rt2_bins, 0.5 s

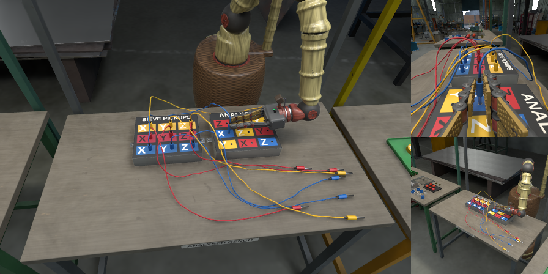R 483 -64 102, 0 -98 -18, -100 0 0, 13. Base. Camera 1162 -269 809, -66 10 -75, 11 99 3

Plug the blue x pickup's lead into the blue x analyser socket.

0 128 128 108 134 127 128 255 128 128 128
